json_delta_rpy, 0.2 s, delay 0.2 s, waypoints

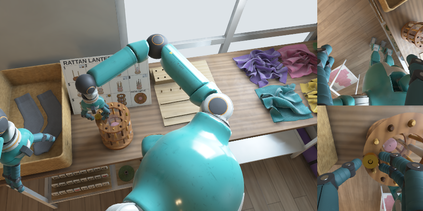R 442 -8 225, 0 1 -100, -59 -81 0, 29, tips 0 -24 146, 12 23 146, -12 23 146. L 327 273 496, 0 -1 -100, 27 -96 1, 126, tips 0 75 145, 12 -74 147, -12 -74 147. Base. Camera -57 245 1162, 30 -42 -85, -78 -63 4

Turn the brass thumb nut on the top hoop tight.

{"right": {"position": {"x": 0.1, "y": -0.2, "z": 0.5}, "rotation": {"roll": 0.1, "pitch": -0.1, "yaw": -0.2}, "grip": 0.22, "thumb": {"thumb_x": 0.0, "thumb_y": 2.1, "thumb_z": 0.0}, "index": {"index_x": 0.0, "index_y": -1.9, "index_z": 0.0}, "middle": {"middle_x": 0.0, "middle_y": -0.5, "middle_z": -0.1}}, "left": {"position": {"x": -0.2, "y": -0.2, "z": -0.1}}}
